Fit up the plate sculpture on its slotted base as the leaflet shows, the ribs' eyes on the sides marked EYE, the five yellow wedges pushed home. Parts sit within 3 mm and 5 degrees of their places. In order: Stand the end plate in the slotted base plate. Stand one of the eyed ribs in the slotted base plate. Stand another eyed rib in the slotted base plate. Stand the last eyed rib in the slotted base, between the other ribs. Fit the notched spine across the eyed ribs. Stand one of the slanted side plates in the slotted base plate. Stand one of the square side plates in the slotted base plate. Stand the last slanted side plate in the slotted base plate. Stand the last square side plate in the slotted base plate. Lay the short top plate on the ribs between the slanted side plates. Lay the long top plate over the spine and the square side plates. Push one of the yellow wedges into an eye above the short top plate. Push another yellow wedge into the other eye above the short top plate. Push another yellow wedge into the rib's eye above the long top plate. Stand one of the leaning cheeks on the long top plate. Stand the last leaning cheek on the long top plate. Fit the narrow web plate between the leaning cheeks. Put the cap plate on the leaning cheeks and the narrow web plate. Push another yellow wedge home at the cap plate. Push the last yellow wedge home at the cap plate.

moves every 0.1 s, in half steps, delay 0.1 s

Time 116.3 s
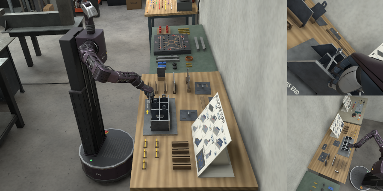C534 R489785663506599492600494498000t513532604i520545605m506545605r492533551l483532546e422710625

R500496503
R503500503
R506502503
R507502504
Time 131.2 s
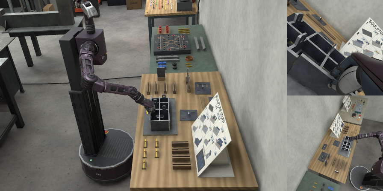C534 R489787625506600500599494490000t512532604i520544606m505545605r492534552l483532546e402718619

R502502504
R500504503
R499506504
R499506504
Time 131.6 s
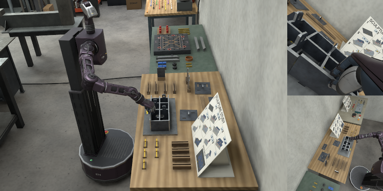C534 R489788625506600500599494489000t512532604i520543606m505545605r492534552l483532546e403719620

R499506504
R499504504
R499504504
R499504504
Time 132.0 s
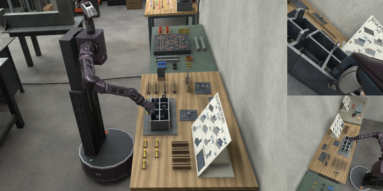C534 R489790626507600500599493489000t512532604i520543606m505545605r492534552l483532546e403720620

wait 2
R497506503t505534480i494482491m499485491
Rt501513495i498494497m500495497
Rt500499500i500501500m500501500
Rt500497500i500503500m500503500
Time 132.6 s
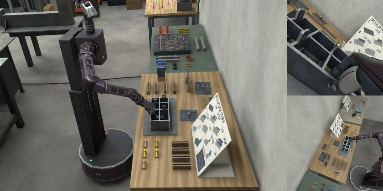C534 R489790626507600500599493489001t512531604i521544606m505545605r492534552l483532546e403720620

R497504503t500496500i500505500m500505500
R497500503t501491500i500514500m500511500r500500502l500500501
R497484503t501493500i499510499m500507500
R499466501t500497500i499505499l500501503
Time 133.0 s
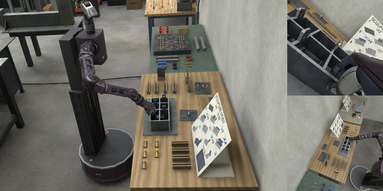C534 R489791626506600500599494489017t512524604i521554606m505554605r492534553l483532546e403719620

R500448500500502500500r499500502
R503436494499506501500t500501500i500499500e487470493
R508430480500512503500l500500501e497466494
R513436466500520506500l500500501e510474498
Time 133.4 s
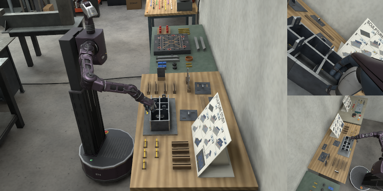C534 R490778624506600500599494485020t512523604i520555605m505555605r491534555l482533549e401714619

R519460457502526507500
R520484456503528508500
R515496470500520506500
hold
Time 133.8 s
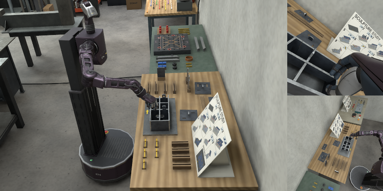C534 R493773616501600501595500469019t513523604i520555605m505555605r491534555l482533550e406713619

R500498500
R497498503500500500500
hold
hold
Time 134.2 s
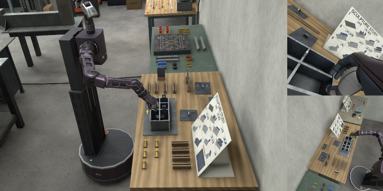C534 R493773615500600500595500468019t513523604i520555605m505555605r491534555l482533550e406713619

B503498505
B510493519
B520487536
B528483549
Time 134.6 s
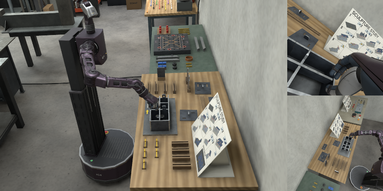C534 R499773618501600500596499472019t513523604i520555605m505555605r491534555l482533550e416713617

B531482555
B528483551
B520487538
B510494520
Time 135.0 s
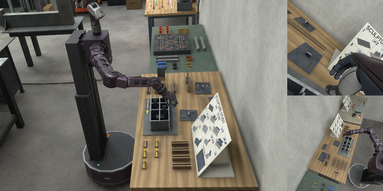C534 R531774627500600501599500488019t513523604i520555605m505555605r491534555l482533550e444713614

hold
hold
hold
hold
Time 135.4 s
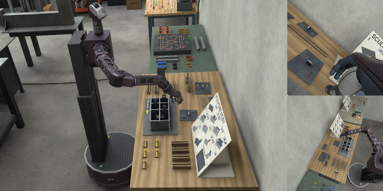C534 R530773629501600500599499489019t513523604i520555605m505555605r491534555l482533550e445713614

hold
hold
hold
R515506514
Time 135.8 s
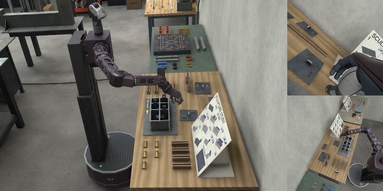C534 R531773629500600500599500489019t513523604i520555605m505555605r491534555l482533550e445713614

R535516527
R555534538
R562550542
R564564544
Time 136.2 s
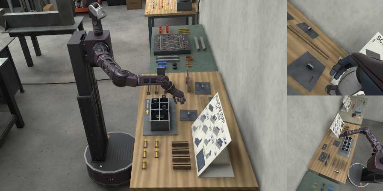C534 R541780635500600501599500489019t513523604i520555605m505555605r491534555l482533550e455717621

R561570543
R553570539
R543568531
R529558521
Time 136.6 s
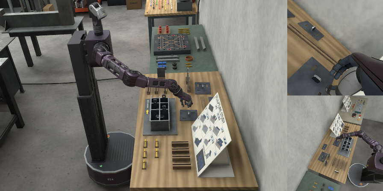C534 R552794642500600501599500489019t513523604i520555605m505555605r491534555l482533550e467726634

R515544512
R504524507
R499510503
hold
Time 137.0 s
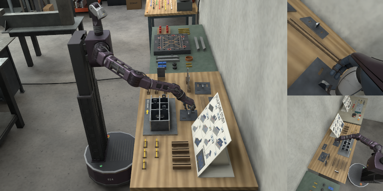C534 R554801644500600501599500489019t513523604i520555605m505555605r491534555l482533550e470730639

hold
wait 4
R498500501
hold
hold
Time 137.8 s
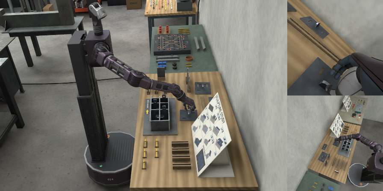C534 R554801644500600500599500489019t513523604i520555605m505555605r491534555l482533550e470730639

R497498502
hold
R496504501
R497518499498500501500
R497528499
R497530499
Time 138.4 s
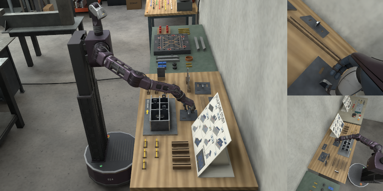C534 R554803643500600500599500489019t513523604i520555605m505555605r491534555l482533550e470732641

R498522501
R497510502
R498502504499500498500
hold
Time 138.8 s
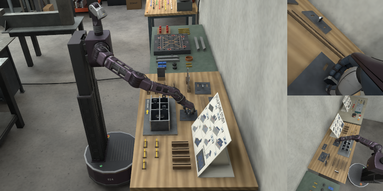C534 R554807643500600500599500489019t513523604i520555605m505555605r491534555l482533550e471734643

hold
Rt500504500i500495500m500496500
R498500501
Rt500504500i500495500m500496500
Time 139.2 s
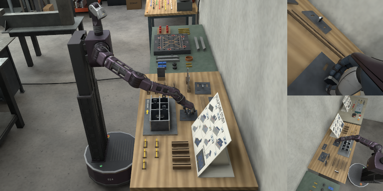C534 R554807643500600499599500489015t513525604i520553605m505553605r491534555l482533550e471734643

Rt500504500i500495500m500496500
Rt500504500i500495500m500496500
Rt500504500i500495500m500496500
Rt500499500i500495500m500496500
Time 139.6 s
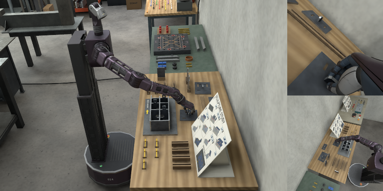C534 R554808643500600499599500489005t513529605i520546606m505548605r491534555l482533550e471734643

Ri500498500m500496500
Ri499500499m500495500
Rt501510497i498494498m500497498
Rt503527488i496485494m499489493r500500498l500500498
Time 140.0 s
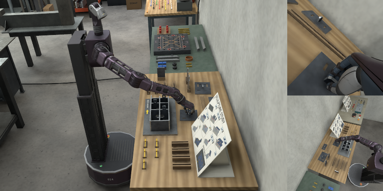C534 R554808643500600499599500489004t513529604i520545605m505545606r491534555l482533550e471734643

Rt506540476i494478489m498482487
Rt507541472i494476486m498480486r500500497l501500498
Rl501499497
Rr500500499
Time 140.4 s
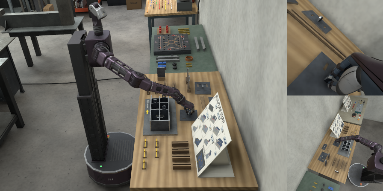C534 R554808643500600500599500489000t513531604i520544606m505544604r491534552l482532547e471734643

hold
hold
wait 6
R497482502
R497464502e497472478
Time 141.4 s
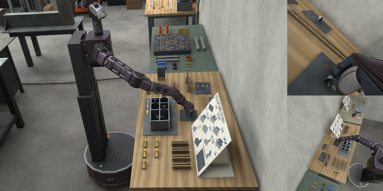C534 R554807643500600499599500489000t513531604i520544606m505544604r491534552l483532546e470734642

R496438505
R490414507
R481396511
R472386512
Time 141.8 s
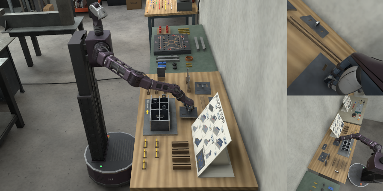C534 R553793644500600499599500489000t513532604i520544606m505544604r491534552l483532546e468725634

R456384518500498500500
R441388523e452444443
R422402531502496499500e443452444
R407420537502496499500e435462447
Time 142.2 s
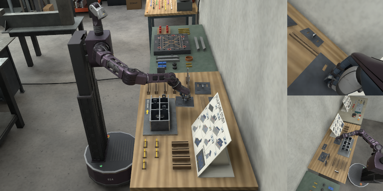C534 R542773647501600499600499490000t513532604i520544606m505544604r491534552l483532545e458714622

R393448541501496497500e431478452
R386472546499496498500e434488460
R386490546500496500500e440494468
R394496543502496499500e443498473
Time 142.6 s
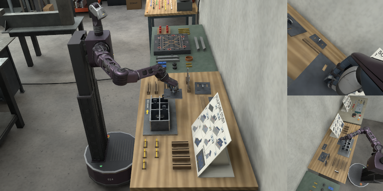C534 R521767655503600499600497493000t513532604i520544606m505544604r491534552l483532545e445711614

R409506537502496499500e457502483
R430516528
R461524517
R484526508
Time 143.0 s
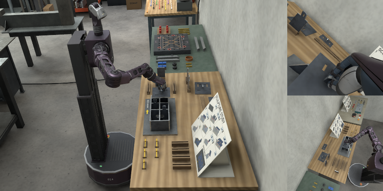C534 R507770661504600500600496494000t513532604i520544606m505544604r491534552l483532545e439712611

R496518505
R498504504500498500500
hold
hold
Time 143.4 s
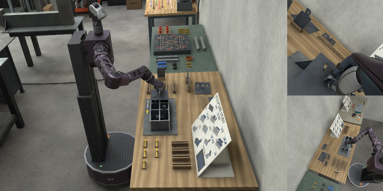C534 R506773661504600500600496495000t513532604i520544606m505544604r491534552l483532545e439714612

hold
R498498504
R497502502499502498500
R497506502499502496500
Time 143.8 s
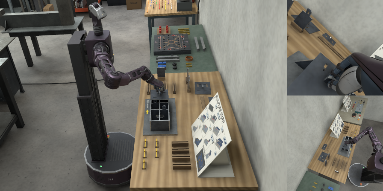C534 R506773661504600500600496495000t513532604i520544606m505544604r491534552l483532545e439714612

R497506502
R497506502
R498506504
R498508504
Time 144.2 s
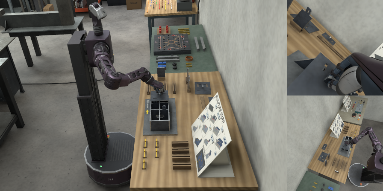C534 R506776661505600500600495494000t513532604i520544606m505544604r491534552l483532545e439715612

R498508504499500498500
R498506501
R497506502
R497506502
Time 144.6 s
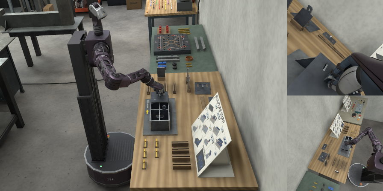C534 R506779661506600500600494494000t513532604i520544606m505544604r491534552l483532545e439716612

R497506502
R497506502
R498508504
R498504504
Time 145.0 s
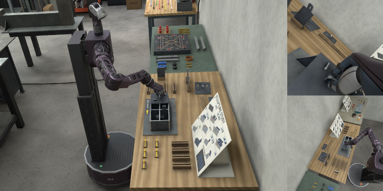C534 R506781661506600500600494494000t513532604i520544606m505544604r491534552l483532545e439717612

hold
hold
R498496501
R498498501500502500500
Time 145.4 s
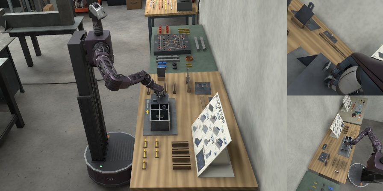C534 R506782661506600500600494494000t513532604i520544606m505544604r491534552l483532545e439717612

R498502501
R499502503
R499504503
R498504504
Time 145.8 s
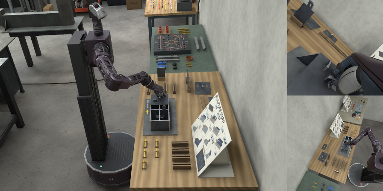C534 R506783661506600500600494493000t513532604i520544606m505544604r491534552l483532545e440718613

R497504502
R499494503
hold
R499496503
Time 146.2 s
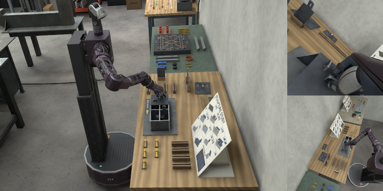C534 R506783661506600500600494493000t513532604i520544606m505544604r491534552l483532545e440718613

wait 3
R497496502t507538474i494478487m498481487
R497498502t503521491i497489495m499490495
Rt500499500i500501500m499500500
R497498502t500498500i500502500m500502500
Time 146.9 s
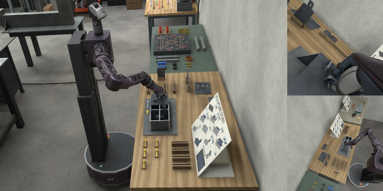C534 R506783661506600500600494493003t512530604i520546606m504546605r491534552l483532545e440718613

R497498502t500496500i500504500m501504500
R497498502t500492500i501511499m501509499r500500501l500500501
R497494502i500511499m501509499r500500502l500500502
R499476503t500497500i500506499m500505500l500500502
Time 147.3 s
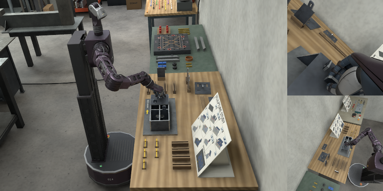C534 R506783661506600500600494493018t512524604i520554605m505554604r492534553l482532547e440718613

R505456504500502500500r500500502
R535450512501510502500m500500501l500500501
R569456523501520504500
R602472533500528507500r500500501
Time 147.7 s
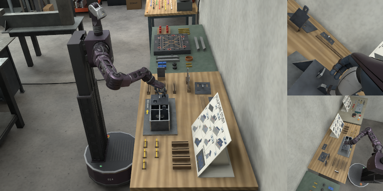C534 R512774663505600500599495486019t512523604i520556605m505555605r492534555l482532548e445716615

R614490536500530507500t500500501i500499501l501501501e605506566
R599510532501526504500e591506566
R575518524499522503500e563512554
R541516514l500500501e534512532
